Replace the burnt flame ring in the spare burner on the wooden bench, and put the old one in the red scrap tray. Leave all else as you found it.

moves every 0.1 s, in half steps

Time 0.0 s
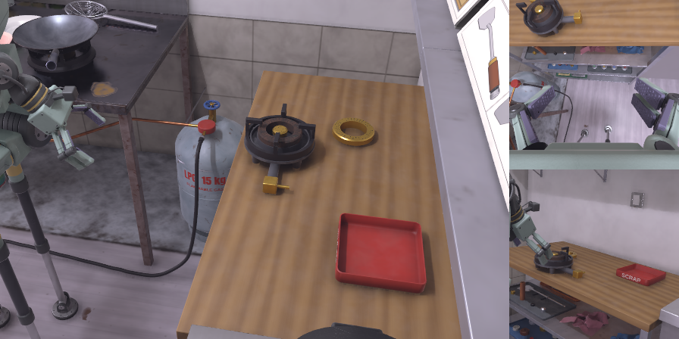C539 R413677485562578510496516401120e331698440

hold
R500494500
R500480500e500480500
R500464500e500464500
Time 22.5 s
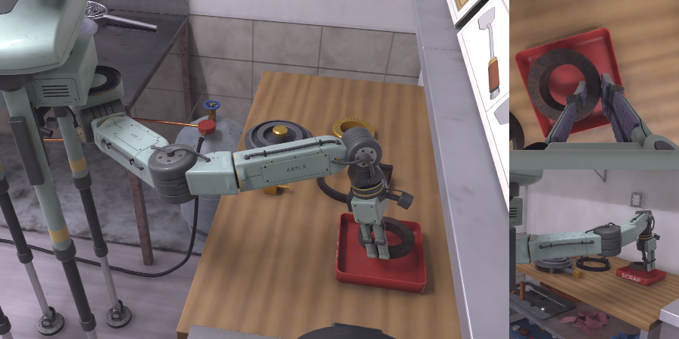C539 R570712445528595486459499409022e463668448

R488532498
R492538498504500498500
R498538500
R498528502
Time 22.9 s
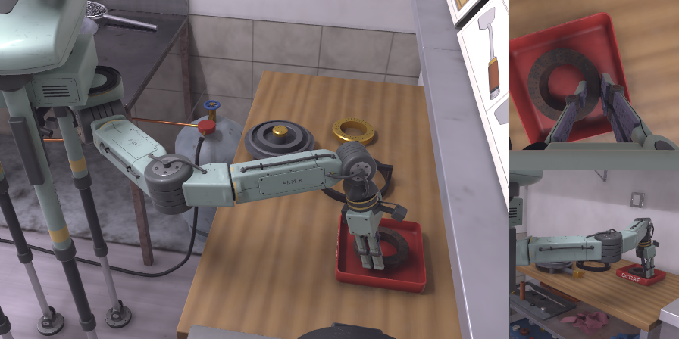C539 R569720444529595487458500409022e461672446

R498514502
R498510500498500500513
hold
hold
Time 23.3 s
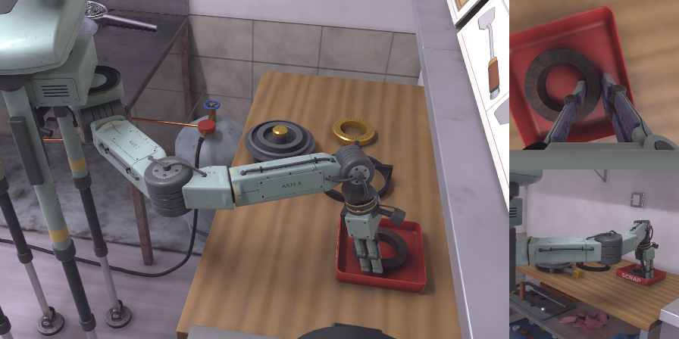C539 R569722445529595487458500409030e461674446

hold
hold
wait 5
R500502500
hold
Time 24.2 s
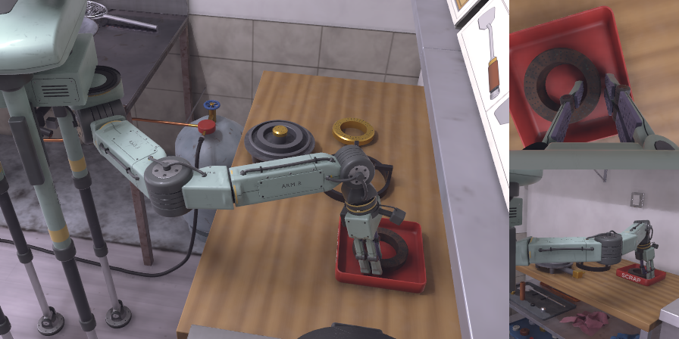C539 R569722445529595487458500409036e461674446

hold
hold
R500482500e500484502
R502458500e504472506
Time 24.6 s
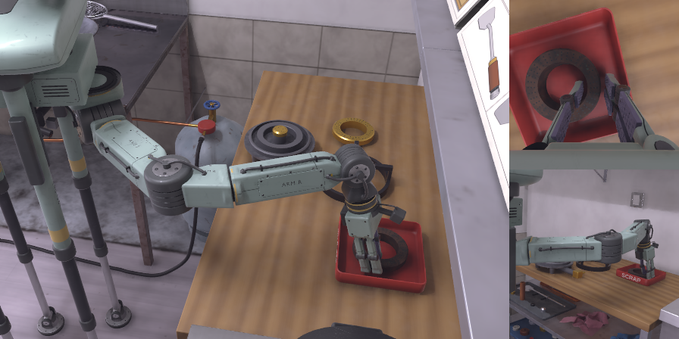C539 R569721445529595487458500409036e461673446

R502426502e506460510
R502412512502498500500e508456514
R503426546500492500500
R508454584500486500500
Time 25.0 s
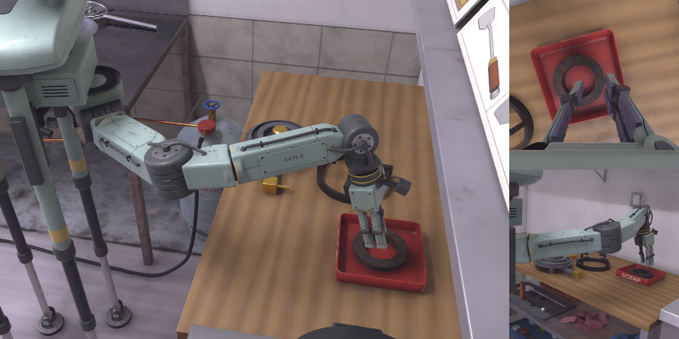C539 R569705451530595488462500408036e462665448

R510482606500482500500
R510494614500480500500e518492516
R510500614500480500500e522490520
R510500614500482500500
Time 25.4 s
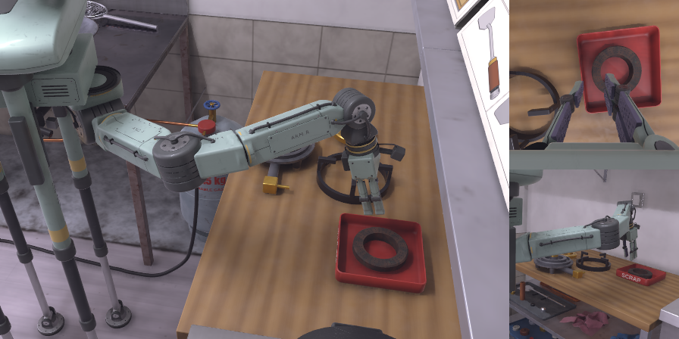C539 R571703474531595492475500403036e466663452

R510502612500482500500
R510500616502480500500e531500531
R510500614502480500500e529494533
R510500614500480498500
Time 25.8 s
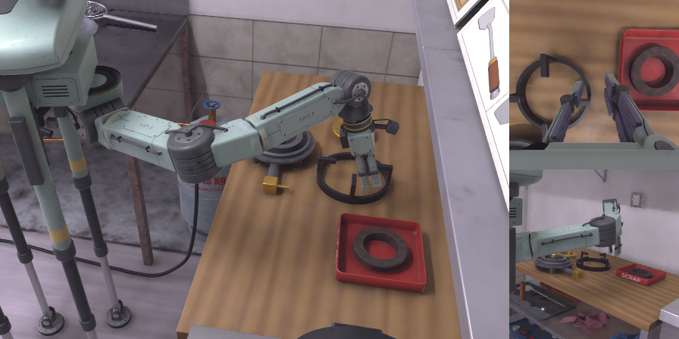C539 R572703498532595496488500401036e472662458

R510500616500480498500
R510500612500482500500
R512500612500482500500e537498551
R510500612500480500500e535496553
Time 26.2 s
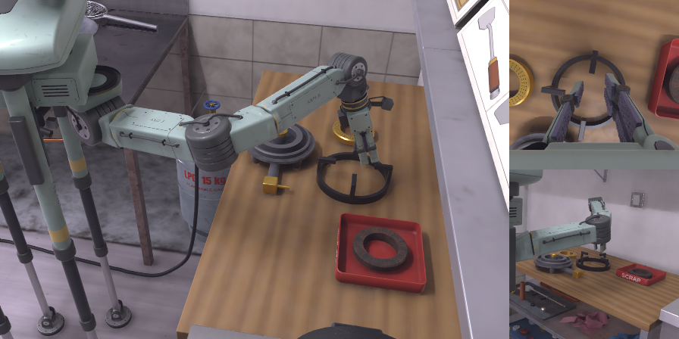C539 R573703521533594500502500400036e480662468

R510500616502480498500e537500557
R510500612502482498500e535498561
R510500610500482498500
R510500612500480498500
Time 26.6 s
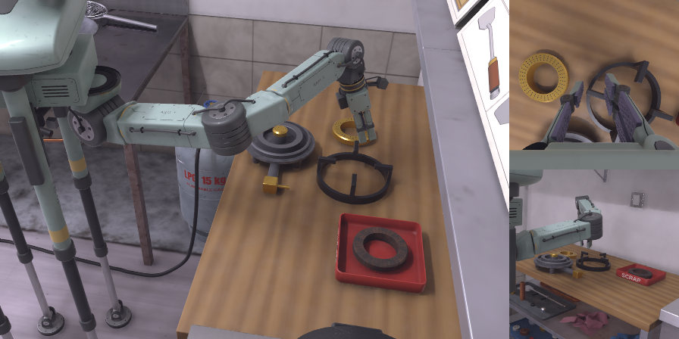C539 R575703545533594505516500401036e487662481

R508510608500480500500
R508522594500484500500e525508563
R505532564500490498500
R503536532502496498500
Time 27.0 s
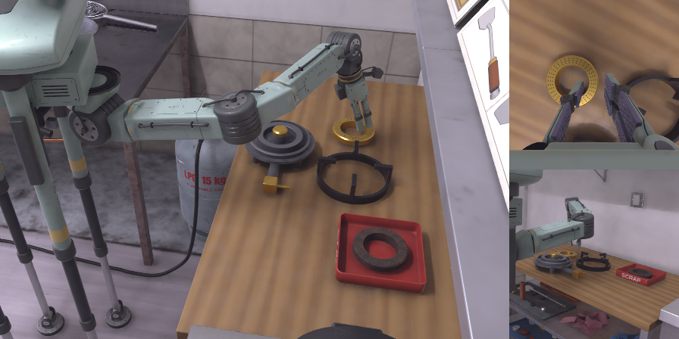C539 R576708562533594508525499403036e492664494

R502532508
R500520500
R500510498
R500506500
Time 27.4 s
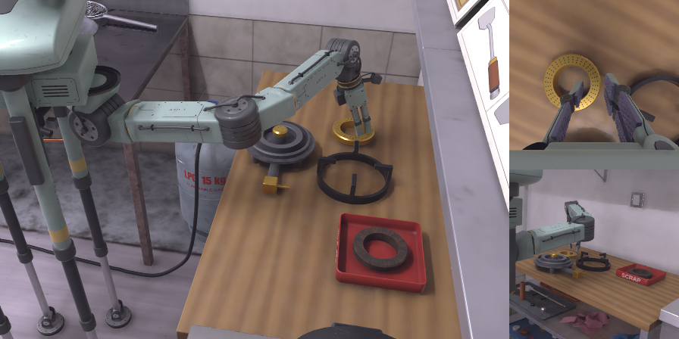C539 R576712562533594509525500403036e492667493

R500504500
hold
hold
hold
R502512498
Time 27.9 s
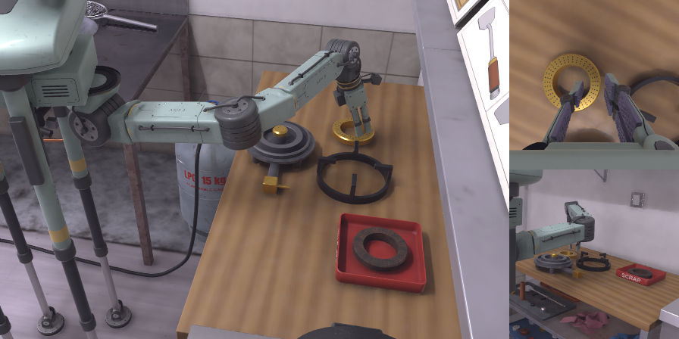C539 R576712562533594509525501403036e492667493

R504526498
R504540498
R504542498
R502534498
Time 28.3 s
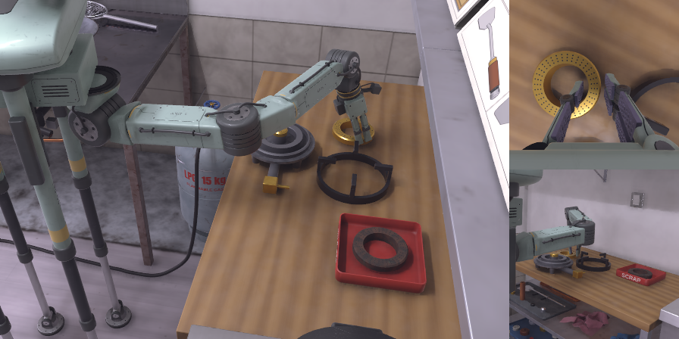C539 R577720562533594509525500403036e493671493

R500524500
R500514500e500502498
R500510500e500498500
hold
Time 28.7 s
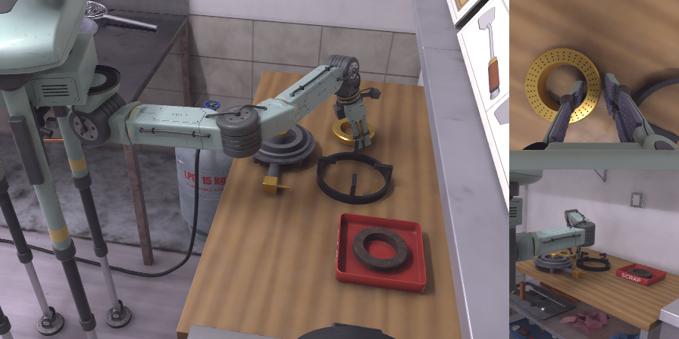C539 R577723562533594509525500403036e493672492

R500502500
hold
R500500500500500500464
hold
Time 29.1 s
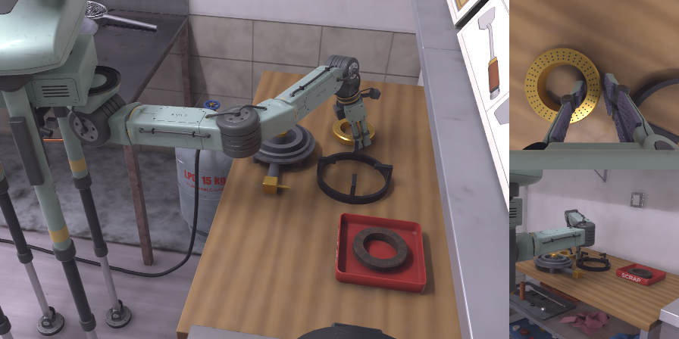C539 R577723562533594509525500403031e493672492

hold
hold
hold
hold
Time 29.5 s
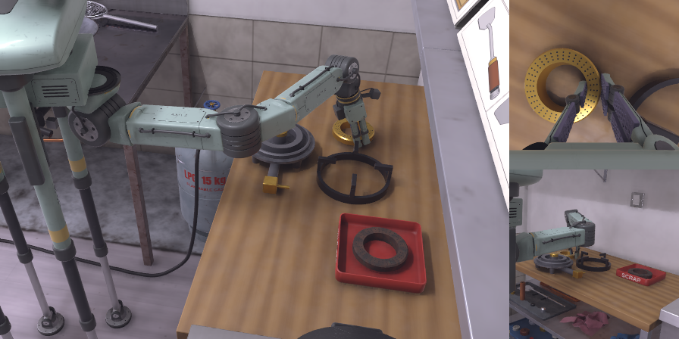C539 R577723562533594509525500403023e493672492

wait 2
R500488500
R500472500
R500446502
R498426500
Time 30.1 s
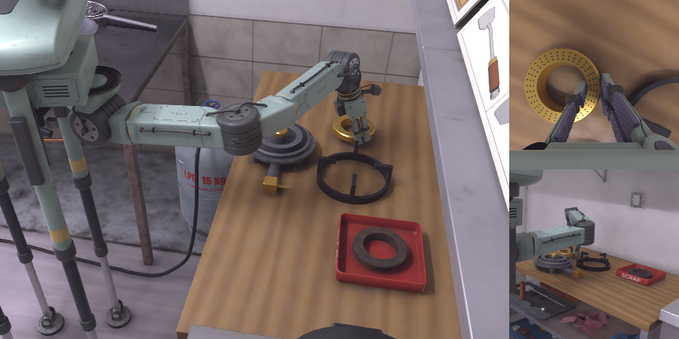C539 R577719562533594508525500403023e493670493

R490406498e494454502
R478398492e488446492
R450414481e479454464
R425438472502502500500e467466435
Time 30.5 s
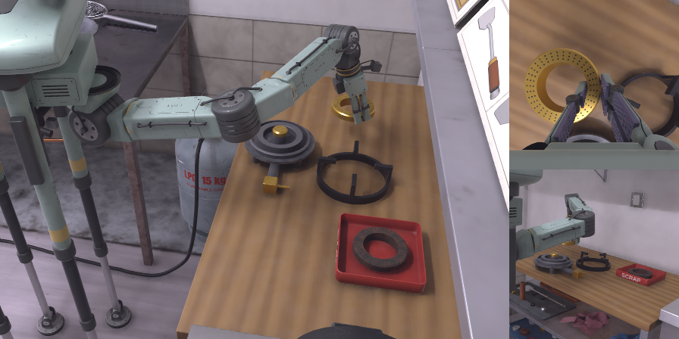C539 R572700560533594508525500403023e490661491

R403468462500504500500e460478417
R395486460502504502500e456486415
R391496460502504502500e452494415
R393498460502504502500e450496421
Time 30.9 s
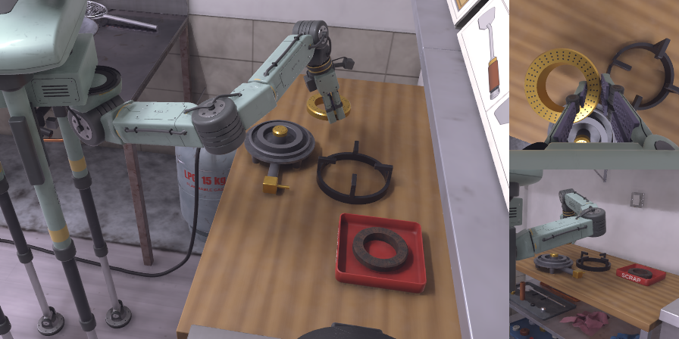C539 R552696552534594507523499403023e482657474

R391498460502504502500e447496427
R393500460502504504500e445498431
R403502462502504504500e449502441
R411506466502504502500e449500447
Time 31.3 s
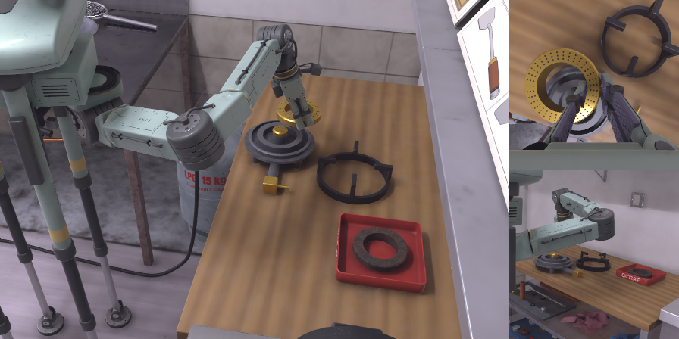C539 R531696543534594506520499402023e471656459

R434512477
R454518485
R478520492
R490516496
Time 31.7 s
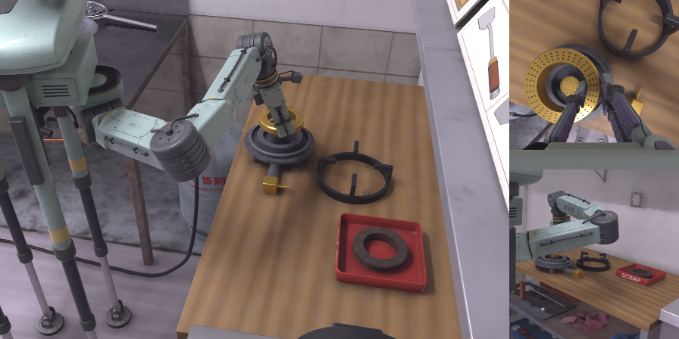C539 R521700539534594506519499402023e466658453

hold
R498502500
hold
hold
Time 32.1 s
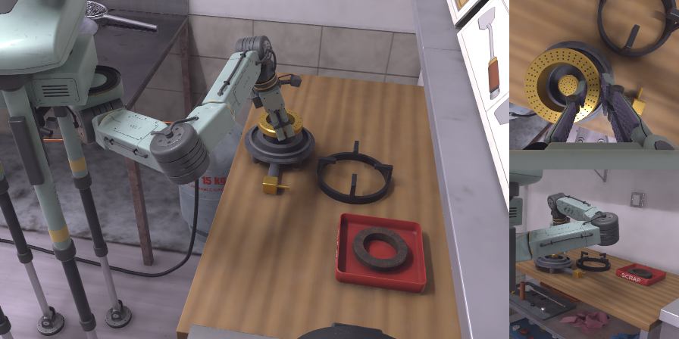C539 R520702539533594506519499402023e466659453

hold
R500510500
R500524500
R500532500
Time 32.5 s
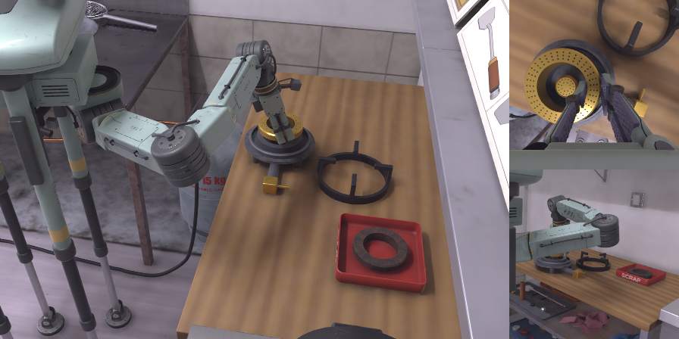C539 R520705539533594506519499402023e466660453

R498528500
R498520500e498508496
R498512502504500500500e498502500
R500504500e498502500
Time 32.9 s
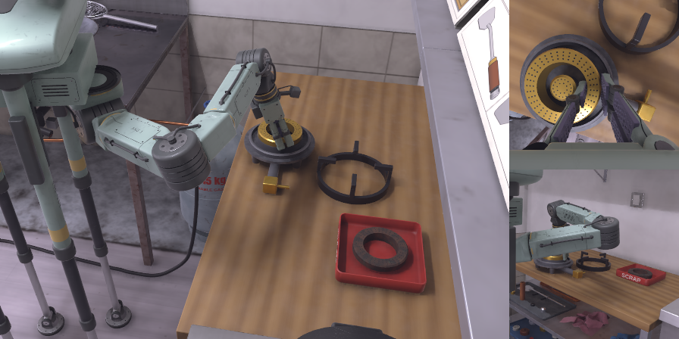C539 R520710539533594506519500402023e466662452

hold
hold
R500500500500500500510
R500500500500500500505
hold
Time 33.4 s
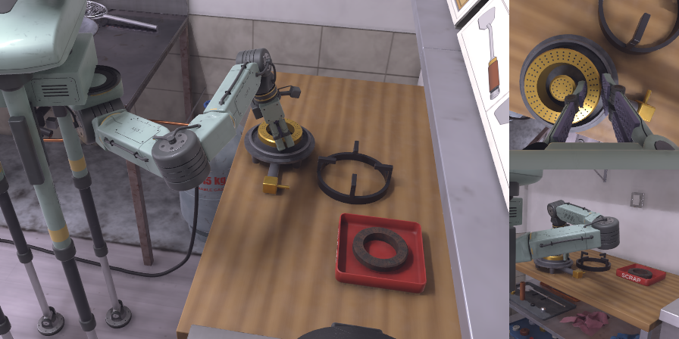C539 R520710539533594506519500402028e466662452

hold
R500492500
R500474500
R508456492500502500532
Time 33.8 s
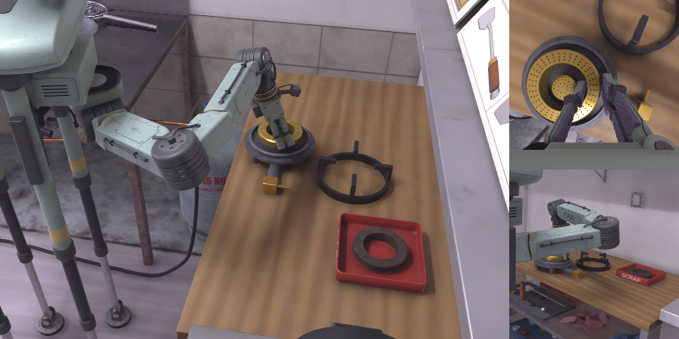C539 R521708539533594507519500402028e466661452

R524446476500508500500
R547454457500512502500
R563476439500516502500e492492496
R577494428500520502500e494498496
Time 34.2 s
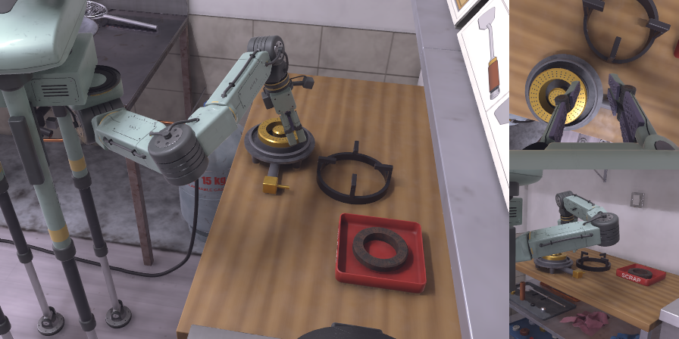C539 R529699532533594504512500401052e465659452

R580500424500522500500e498502498
R580500424500522500500e504504502
R580500424498520500500e508502506
R577502428498520500500e514506510
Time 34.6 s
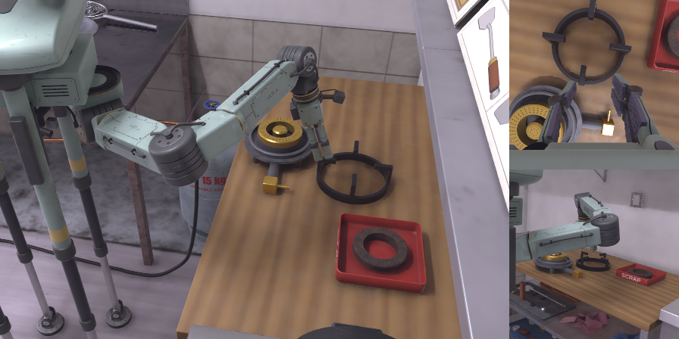C539 R546699516532595499497501400060e465659452

R575506430500520500500e518504514
R561512443500516500500
R545516463498510500500
R526518483
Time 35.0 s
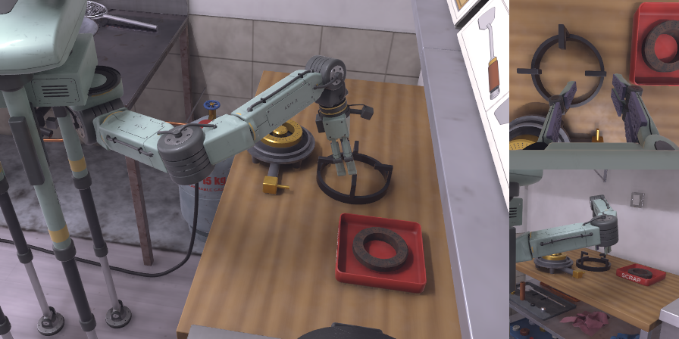C539 R559701505530595496485500401060e469661455

R514516492498502498500
R506512496500502498500
R502506500
hold
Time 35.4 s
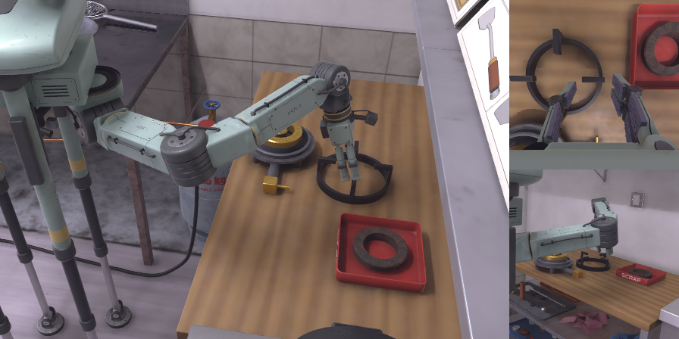C539 R561703504531595495484500401060e469662455

hold
hold
R506514500500502500500
R510530502
R514544502500502500500
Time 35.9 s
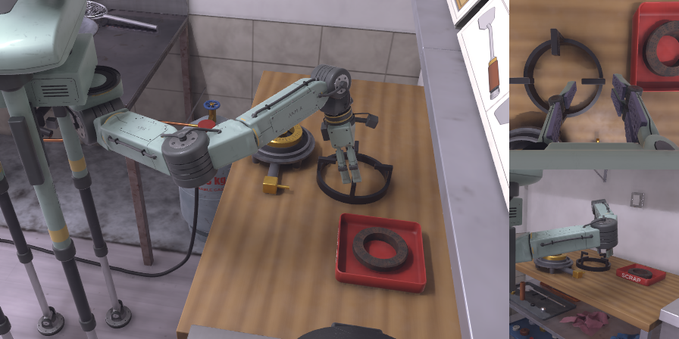C539 R562706504531595495483500401060e470664456

R516546500500502500500e506518502
R514538498
R508526498
R504516498
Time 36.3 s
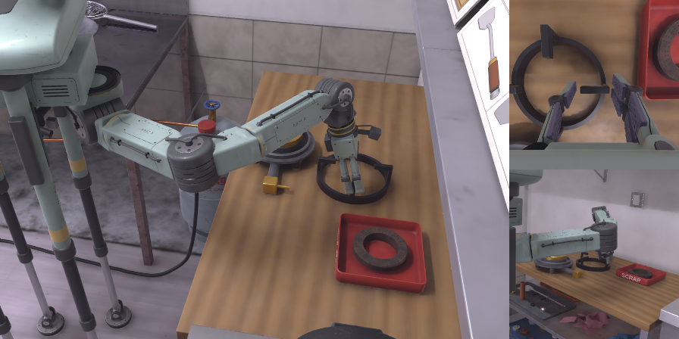C539 R565714504531595494482500402060e472667456

R504510498
hold
hold
R500500500500500500460
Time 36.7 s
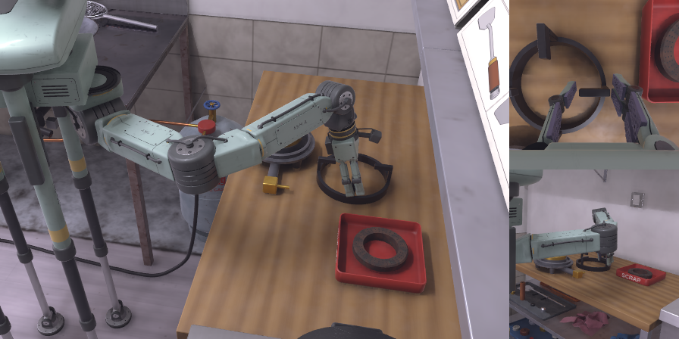C539 R565715504531595495482500402060e472668456

R500500500500500500460
R500500500500500500460
R500500500500500500460
R500500502500500500460
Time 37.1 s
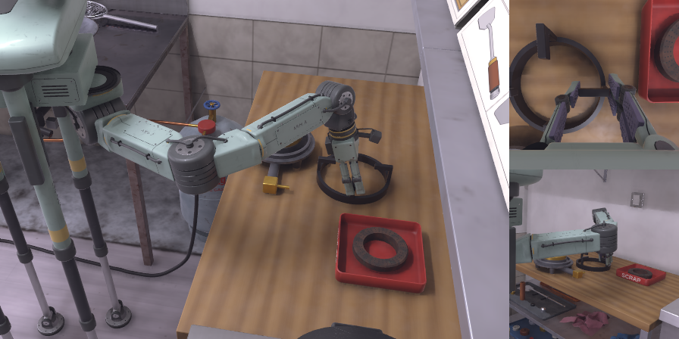C539 R565716503531595495482500402046e472668456

R500500502500500500490
R500500502500500500490
R500500502500500500490
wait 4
R500488506492500502500
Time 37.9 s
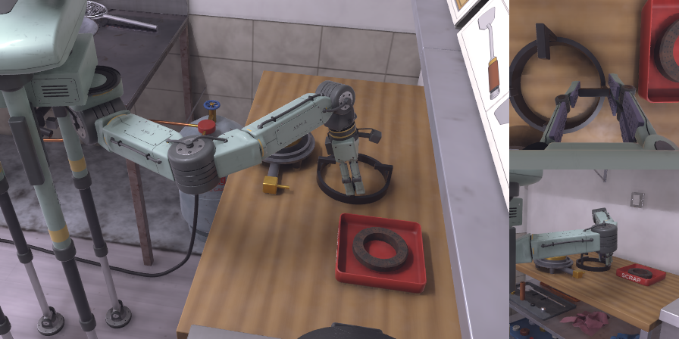C539 R565716503531595494482500402046e472668456

R502474512484500504500
R504456520474500503500
R503448526468500505500
R505444532462500507500
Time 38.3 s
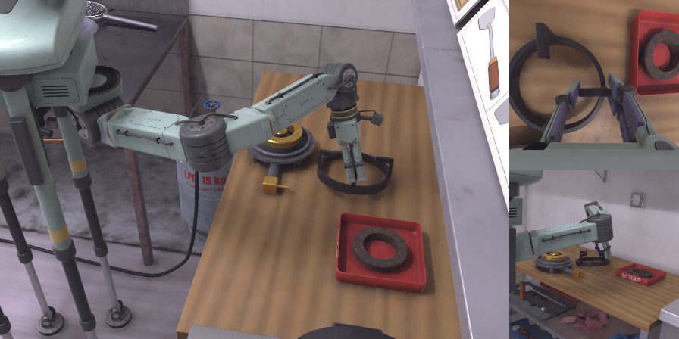C539 R566708507527593475483479404046e477661465

R505444534464500507500e536444581
R505436532468498505500
R505424528474498503500
R502406516486500500500
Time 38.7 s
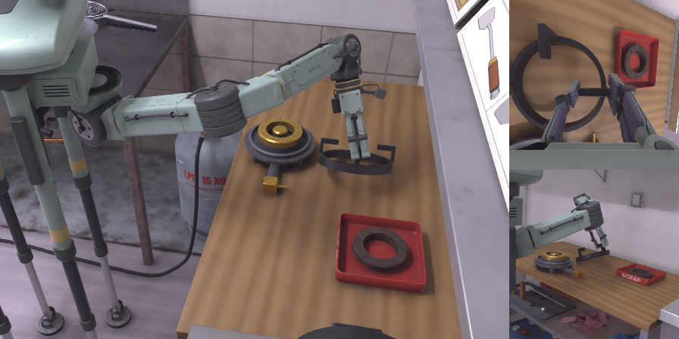C539 R567695513523586455485457411047e483651481

R494388510
R474386517e480446512
R451402533506500498500e476448504
R427438549504498498500e474460491
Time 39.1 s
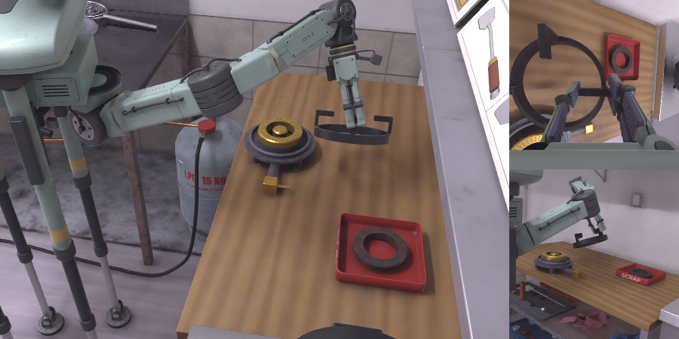C539 R560675518524586455484458411046e481641485

R413470556e476474484
R405492560e480480486
R403492562e484482492
R403494564504498502500e488484498
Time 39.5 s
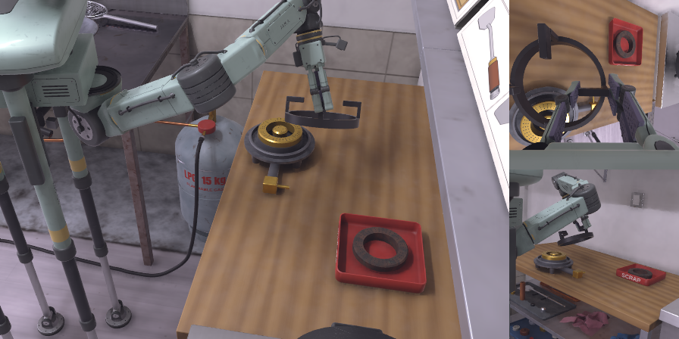C539 R540674530525586455485457411046e477636482

R403496564e492484502
R411496558e494486506
R419498552e496488508
R437502541504500500500e500494508
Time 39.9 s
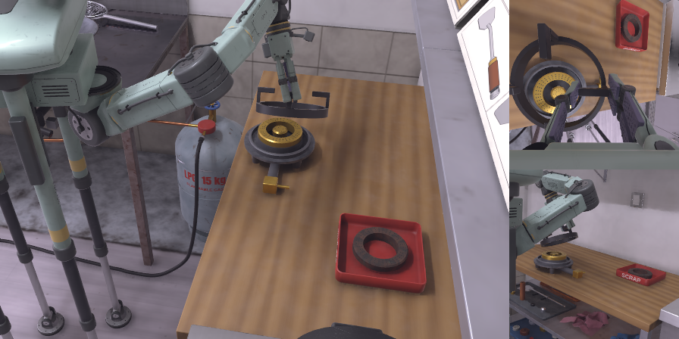C539 R523674541525586455486457411046e475633484

R455504529e502498504
R474508517e502502502
R488508510e502504500
R496504504e500504498
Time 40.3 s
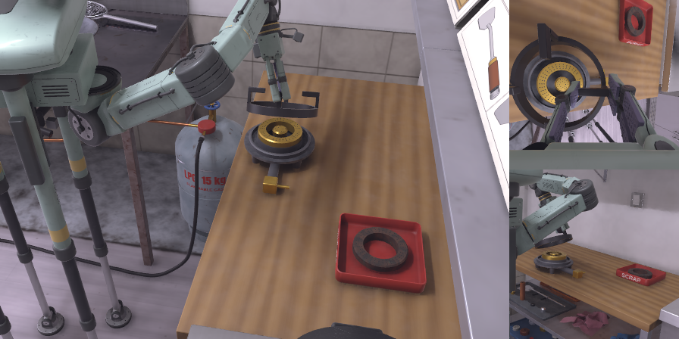C539 R518677544525586455486457411046e476633485

R498500502e500502496
Re500502496
hold
hold
